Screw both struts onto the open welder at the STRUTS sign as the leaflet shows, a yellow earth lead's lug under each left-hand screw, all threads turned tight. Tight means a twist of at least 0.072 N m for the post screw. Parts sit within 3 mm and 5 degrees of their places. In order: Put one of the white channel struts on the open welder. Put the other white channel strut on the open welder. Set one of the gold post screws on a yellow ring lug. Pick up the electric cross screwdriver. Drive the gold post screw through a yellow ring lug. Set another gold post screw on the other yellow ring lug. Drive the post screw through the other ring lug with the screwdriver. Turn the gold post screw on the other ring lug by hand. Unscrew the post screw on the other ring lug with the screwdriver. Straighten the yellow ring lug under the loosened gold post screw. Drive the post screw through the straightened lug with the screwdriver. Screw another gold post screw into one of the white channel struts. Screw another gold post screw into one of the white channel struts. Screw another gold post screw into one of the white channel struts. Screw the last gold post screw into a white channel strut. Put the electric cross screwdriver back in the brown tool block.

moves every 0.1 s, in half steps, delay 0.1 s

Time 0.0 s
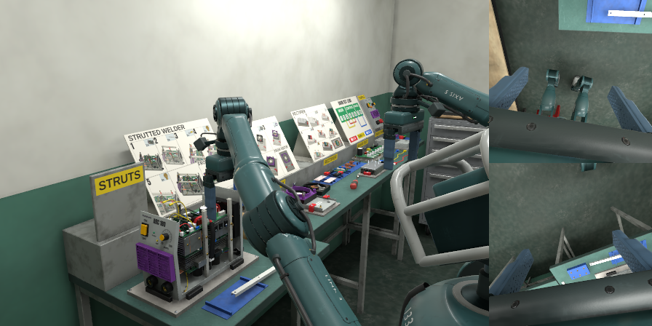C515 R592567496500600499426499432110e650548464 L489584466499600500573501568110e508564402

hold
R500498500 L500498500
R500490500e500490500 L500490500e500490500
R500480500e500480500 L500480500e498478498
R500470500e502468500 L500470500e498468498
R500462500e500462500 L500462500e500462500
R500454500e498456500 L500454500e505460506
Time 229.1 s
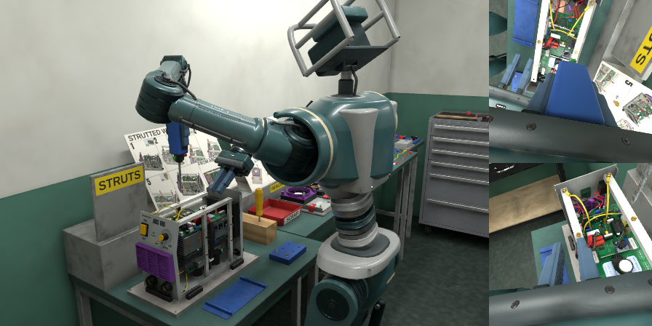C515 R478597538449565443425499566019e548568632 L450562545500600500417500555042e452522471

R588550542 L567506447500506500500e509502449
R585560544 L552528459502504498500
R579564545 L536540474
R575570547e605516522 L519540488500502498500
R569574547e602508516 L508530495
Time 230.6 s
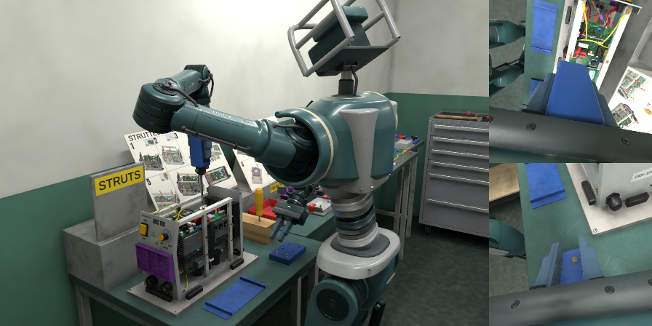C515 R521651568449564442425500566024e599580643 L465569533500600501419500559042e454525459

R500518500
hold
hold
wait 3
R502498500
hold
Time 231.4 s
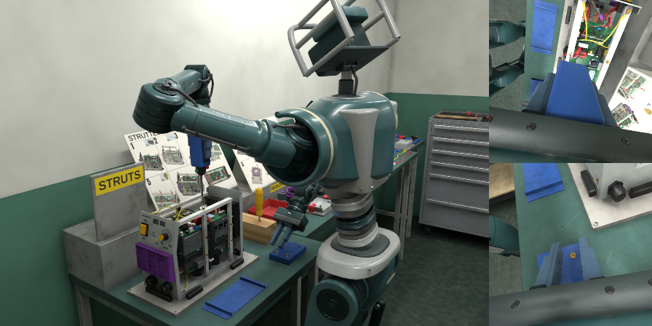C515 R521655568449564442425500566024e598582642 L465569533500600501419500559042e454525459

hold
hold
R500510498 L502504504
R500518498 L505508506
R500522498 L504512504
R502518500 L502510500
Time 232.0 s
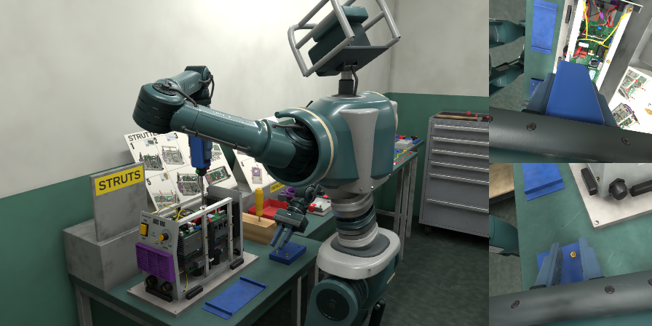C515 R521657567449564442425500566024e598583642 L466570534500600501419500559042e453525460

R500510500 L500510500
R500504502 L500508500
hold
hold
R500500500500500500476
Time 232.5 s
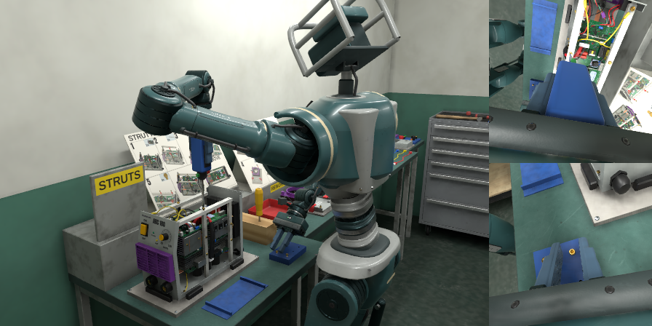C515 R521659567449564442425500566024e597584642 L466573534500600501419500559042e453526460

hold
hold
hold
hold
hold
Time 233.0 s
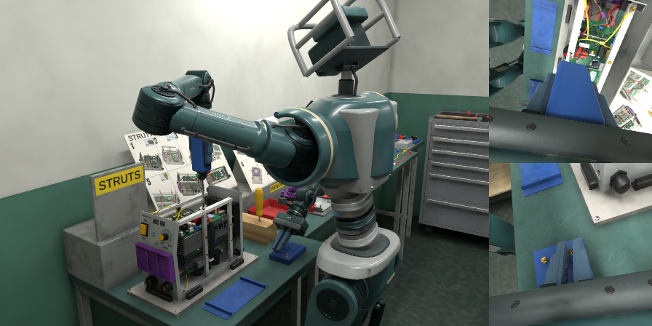C515 R521659567449564442425500566008e597584642 L466573534500600501419500559042e453526460

L500500500
R500492500 L500506500
R500480500 L500510500
R500470500 L500514500
R498460500e505478510 L500518500
R494442501e503468512 L500520500
R488424503e507464511 L498522500
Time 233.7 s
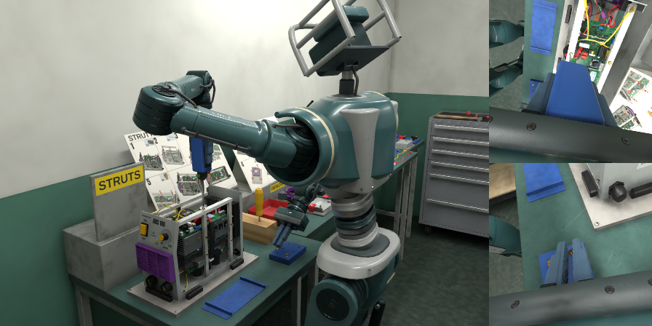C515 R521654567449564443425500566008e599581643 L466573534500600501419499559042e453527460

R478410504500500498500e503460514 L498524500
R470402505e493456515
R458396504500502500500e485454515 L498526500
R452398505500502500500
R444404503 L498526500
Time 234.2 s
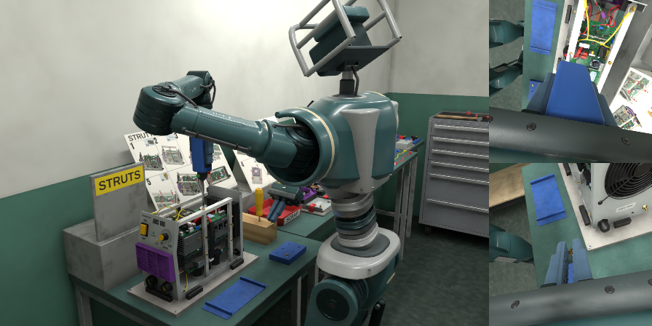C515 R516630568449564443426500567008e598570646 L466573534500600501419499559042e453527460

R438408504
R432412503 L498526500
R426416501
R418422500e427462495
R411430499
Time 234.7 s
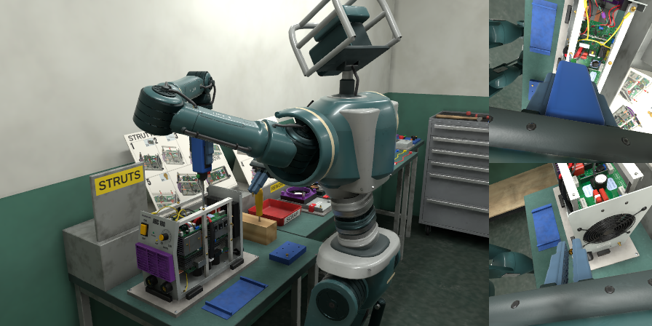C515 R500606569449565444426500567008e586561648 L466574534499600501419499559042e453527460

R405442495500498500500
R403456491
R409480491
R421502492500500502500
R443526496
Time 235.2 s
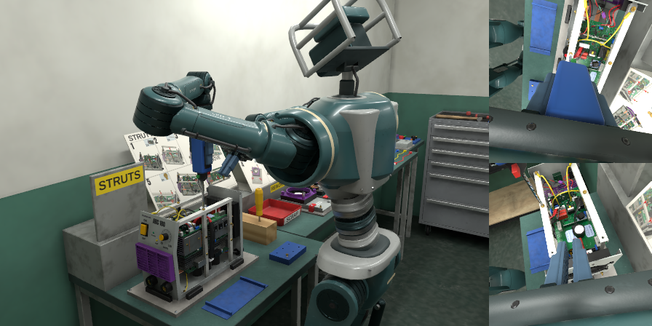C515 R477593567450566443425500566008e565555643 L466574534500600501419499559042e453527460

R462542498
R482544500
R492534501
hold
R498508502
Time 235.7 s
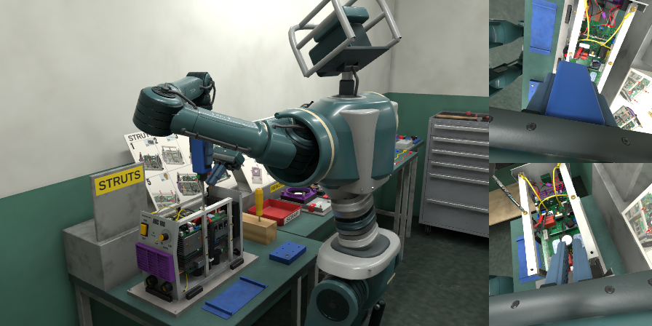C515 R468601566450565443425499566008e558560640 L466574534500600501419499559042e453527460

hold
hold
hold
hold
R496502500
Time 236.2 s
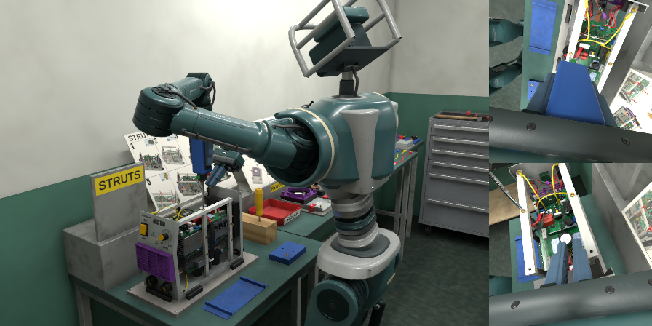C515 R468602566450565443425499566008e558561640 L466574534500600501418499558042e453527460

R496502502
hold
hold
hold
R490504505
R483504512
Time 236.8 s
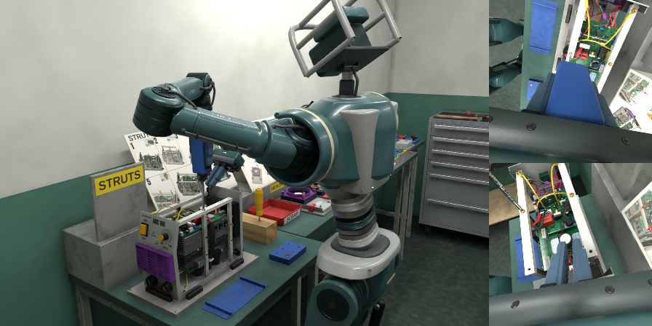C515 R468602566450565443425499566008e558561640 L466574534500600501418499558042e453527460

R477506516
R476506518
R479506514
R487506509
R494508505
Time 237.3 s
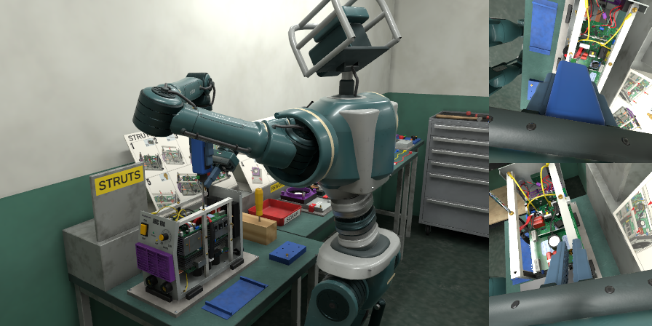C515 R463603569450565443425499566008e556563639 L466574534500600501418499558042e453527460

R498510500
R498510500
R498508500
R498506500
R498506500
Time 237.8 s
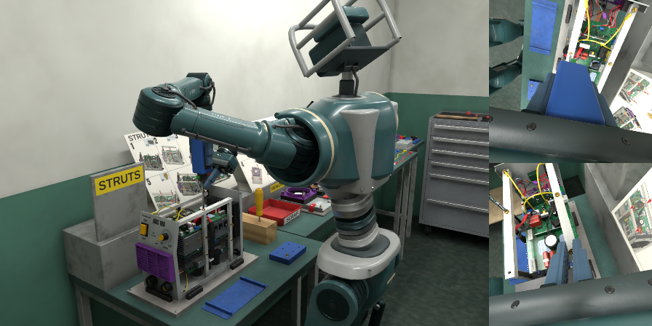C515 R463605570450565443425499566008e556564638 L466574534500600501419499558042e453527460

hold
R498504502
hold
R498502502500500498500
hold
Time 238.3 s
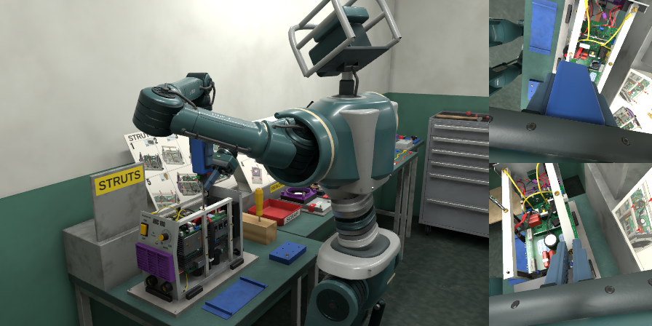C515 R463605570450565443425499566008e556564638 L466574534500600501419499558042e453527460

hold
R498504502
hold
R498506502
R498506500500500500511 L498518500500500500500
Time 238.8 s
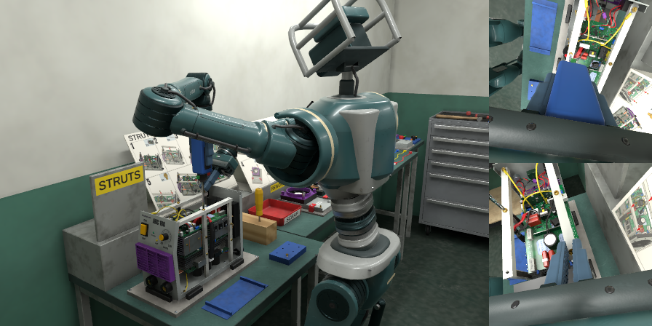C515 R463606570450565443425500566008e556564638 L466574534500600501419499558042e453527460

L498516500500494500500
R498500502 L498512500500488500500
R500492504 L498504500500490500500
R505478508e505478506 L500494500
R511460513e513472511 L500478500500498500500
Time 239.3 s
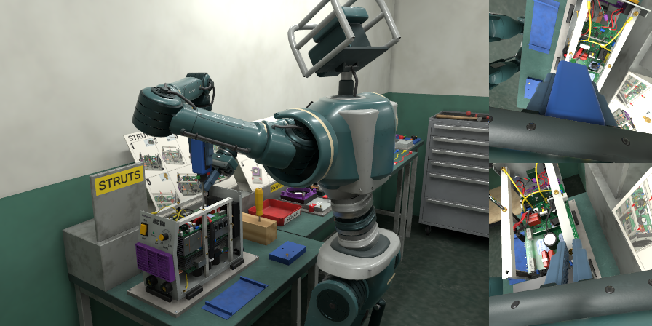C515 R463606570450565443425500566008e556565638 L466574534500600501416500554042e453527460

R523450514 L502460502
R539462508 L499448514
R555476505500500500505 L497442530500502500500e505466534
R576498501 L496446557498506500500e504460560
R594518495498500502500 L494454581498506500500e504462582
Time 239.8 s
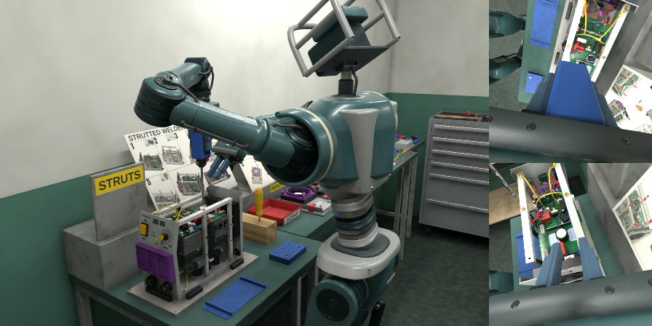C515 R472597573450565443425500566024e563558642 L465563538500600501416500554042e454522463

R600538490 L494470599500506500500
R597550486498502502500 L492486605500506500500
R595558483 L492506601502504502500
R593564481498500500500 L493522593502502502500
R586570479 L495538571502502502500
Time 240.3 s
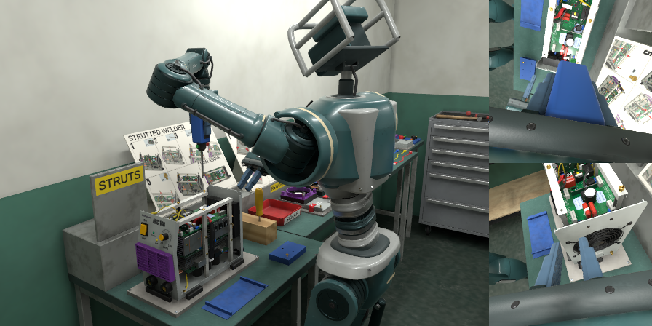C515 R498608570448563443426499567024e583561647 L463559563500600500418500558042e455516488

R582574480 L497546549502502500500
R578578480502498498500e554534493 L496542522
R576582480e547532489 L499530506
R570586481 L500516500
R565590482500498498500
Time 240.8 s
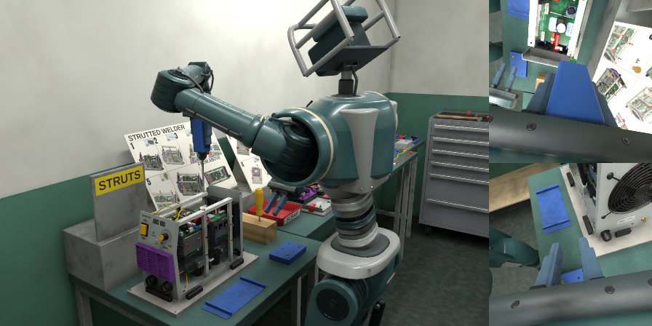C515 R518628565448563442425500566024e599570646 L462569572500600501419500559042e455520497

R553592487502498498500
R541590490
R525578493
R512562495
R502546498
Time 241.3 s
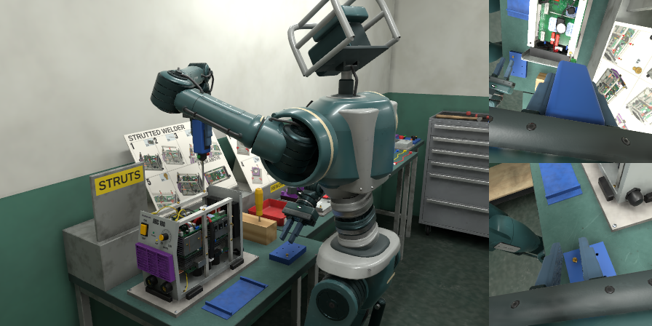C515 R529650562449564442425500566024e606582641 L462569572500600501419500559042e455521497

R500532500
R500516502
R500506500
hold
hold
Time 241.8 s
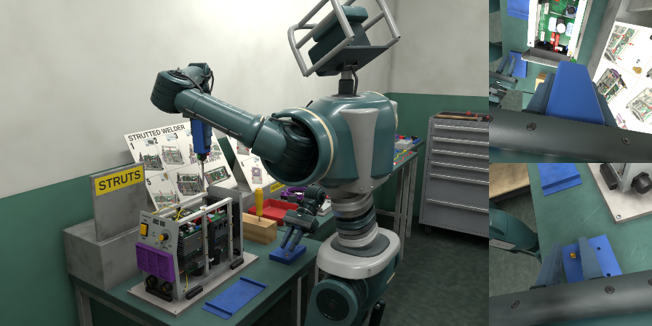C515 R529655562449564442425500566024e605585640 L462569572500600501419500559042e455521497

hold
hold
R502498500
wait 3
R500510500 L502504502
R500518498 L502508504
R502520498 L502512504
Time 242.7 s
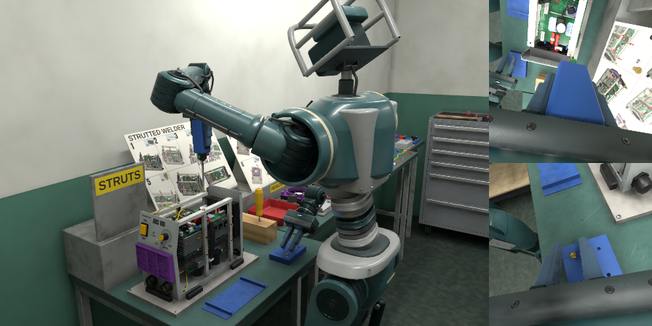C515 R529656562449564442425500566024e606586640 L462570572500600501419500559042e454521498

R500516500 L502510502
R500512502 L502510500
L500508498
L500506498
L500500500
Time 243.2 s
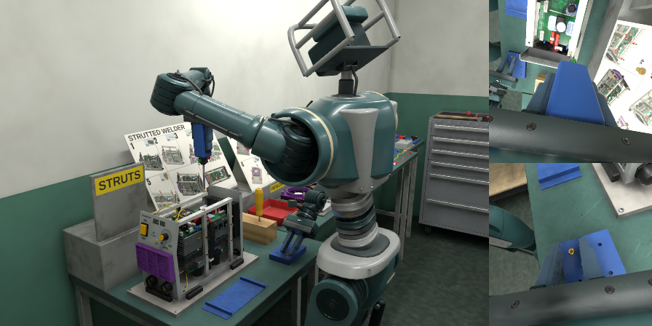C515 R529659562449564442425500566024e605587639 L463573573500600501419500559042e454522498

hold
R500500500500500498476
hold
R500500498500500500500
hold
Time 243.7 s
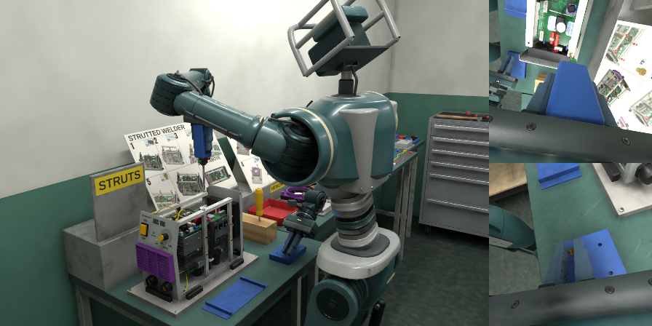C515 R529659562450564442425501566008e604587639 L463573573500600501419500559042e454522498

R500500500
hold
R500498500 L500500500
R500490500 L500504500
R500480500e499488506 L500510500
R500470500 L500514500
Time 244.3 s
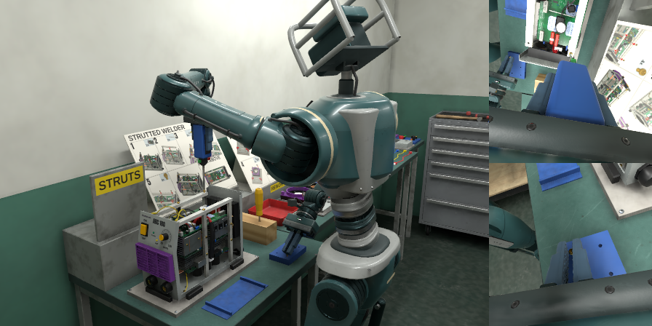C515 R529658561450564442425500566008e605587639 L463573573500600501419499559042e454523498

R498460500 L500518500
R494442501
R488424499 L498520500e498504498
R478408498500498498500 L498522500e498504498
R469398495 L498524500e498506498
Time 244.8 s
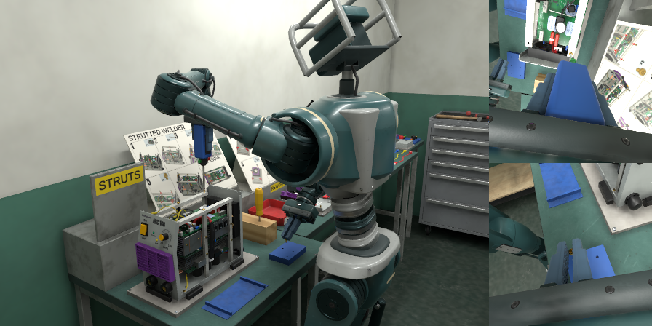C515 R528643561450564442425500566008e606581642 L463573573499600501419499559042e454522498

R463396492
R457396490500498498500e453462517 L498526500
R449400489e439460516
R443404488e431462513
R436410486e426466507
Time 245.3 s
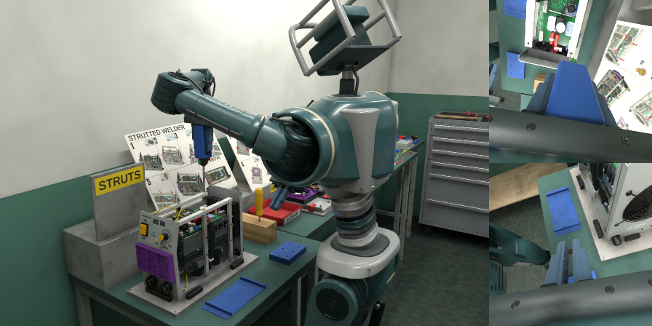C515 R518617559452566442424501565008e596571646 L463574572499600501419499559042e454522498

R430414485498502500500e420466500
R422422482498502502500e415468494
R418434480e412474487
R420456480e420480484
R428478483500502502500
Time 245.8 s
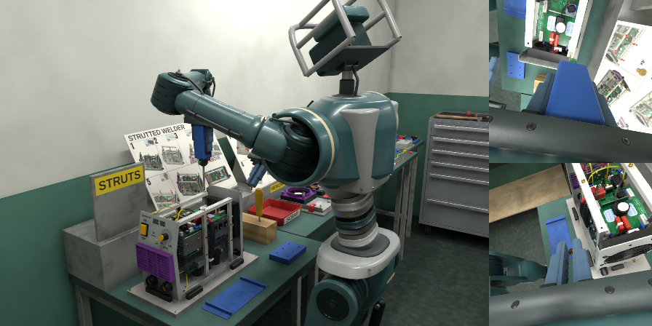C515 R499597554451566442424501565008e575562646 L463574572499600501419499559042e454522498

R446506487
R465528491
R482536498
R492530501
R498518502
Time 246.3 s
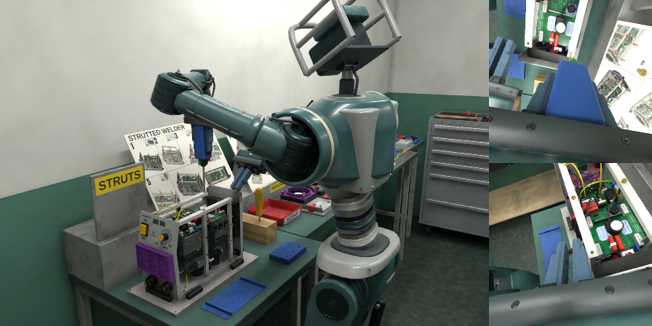C515 R489600551450565443425500566008e563564642 L463574573499600501419499559042e454522498

hold
hold
hold
hold
hold
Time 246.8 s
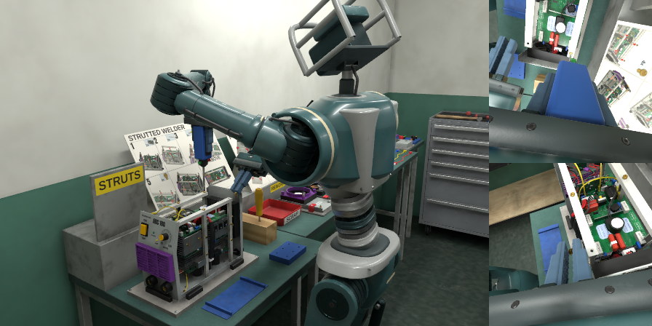C515 R489602551450565443425500566008e564566642 L463574573499600501419499559042e454522498

R496502502
R496502502
R496502502
hold
hold
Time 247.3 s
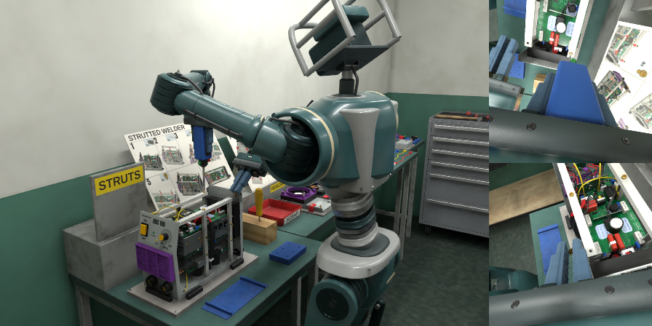C515 R489602551450565443425500566008e564566641 L463575572500600501418499558042e454522498

hold
hold
hold
hold
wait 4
R493502507
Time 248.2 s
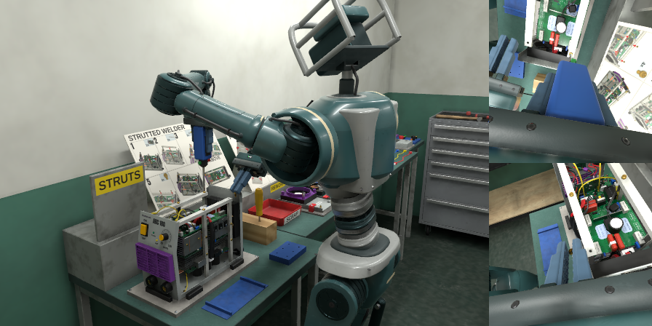C515 R489602551450565443425500566008e564566641 L463575573500600501418499557042e454522498

R485502512
R477504516
R474506519
R479506514
R487508509
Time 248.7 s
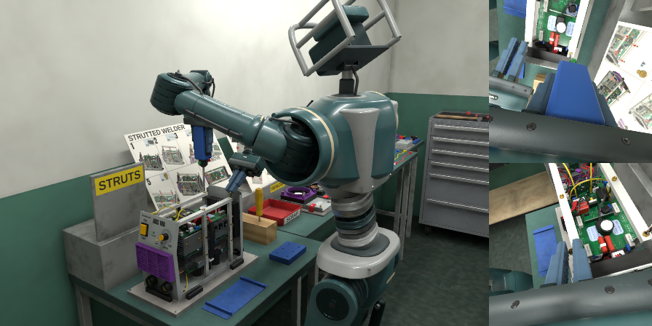C515 R484603554450565443425500566008e563565641 L463575573500600501418499557042e454522498

R494508505
R498508502
R500508500
R498508500
R498508500
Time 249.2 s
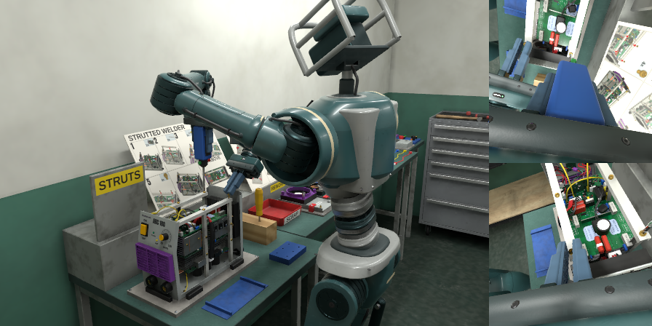C515 R483605555450565443425500566008e563566641 L463575573500600501418499558042e454522498

R498506500
hold
hold
R498504502
R498506502
R498506502
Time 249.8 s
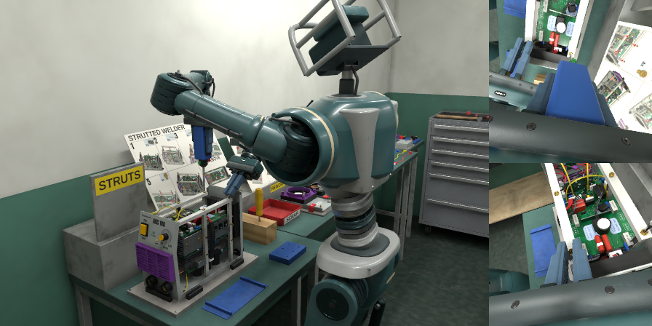C515 R483606555450565443425500566008e563567641 L463575573500600501418499558042e454522498

R498504500500500500511
L500514500500496500500
R498500502 L500510500500490500500
R500490504 L498502500500490498500
R505476508e507480507 L498492500
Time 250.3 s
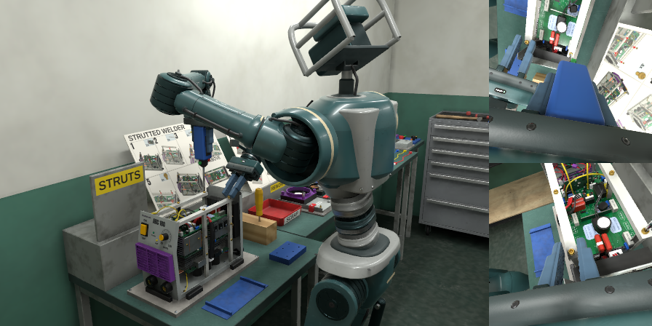C515 R483606555450565443425500566019e563567641 L463575573499600501416499554042e454522498

R511464511e513472511 L500478500
R522462516e523472514 L504460498
R541470524502498498500 L511448493500502502500
R558488535506498495500 L522444482500504502500
R576510541507498493500 L541450466498506502500
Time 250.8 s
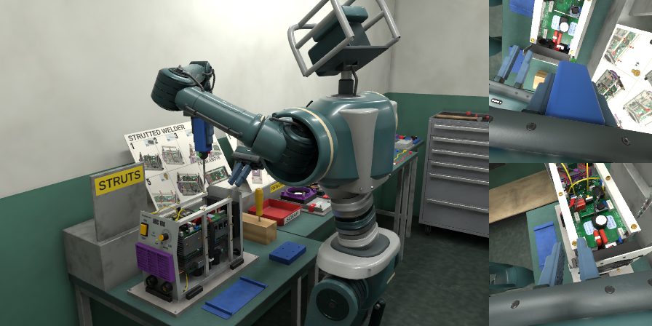C515 R490598560451566443424500565019e568561644 L464566572500600501416499554042e455519497

R590530541509498491500 L560462452498506500500
R594546541511496491500 L569484445500506500500
R594556541511496491500 L567504445500506498500e500490462
R590564539511496491500e591498501 L552526457500504498500
R588566536509496491500e586500494 L536538474500502498500
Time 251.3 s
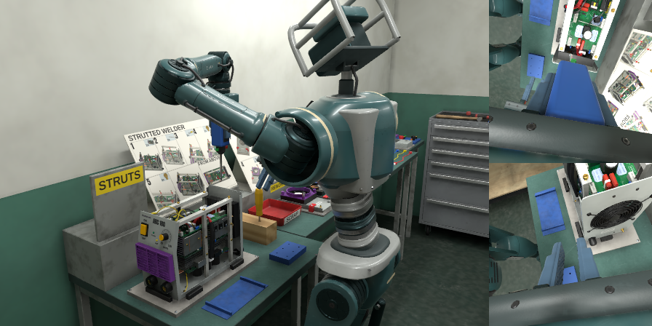C515 R513608571457574449423499564019e591561648 L479562559499600501419499558042e456514489

R586568534509494491500 L519538488
R586572534509494491500 L508530495
R584574532507494493500 L502516498
R579572528507494493500 L500504500
R567564526505494493500
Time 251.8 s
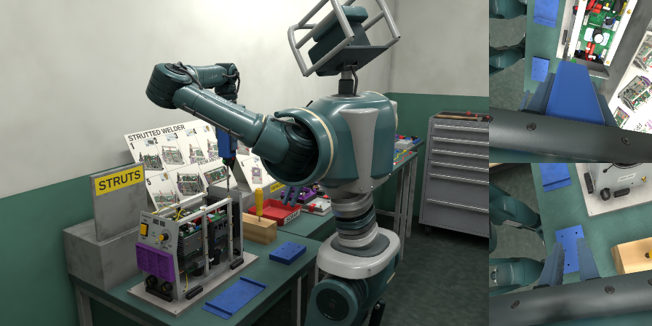C515 R534626580464580452420500560019e614562645 L483569557500600501419500559042e455517487

R554556521506496495500
R538540514
R525526508
R513514505500500498500
hold
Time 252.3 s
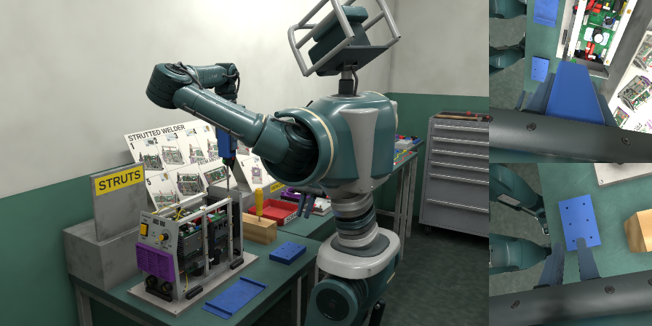C515 R545637584467582454419500558019e625561641 L483569557500600501419500559042e455517487

R500500500
hold
hold
L502504502
L503512506
L503516506500502500500
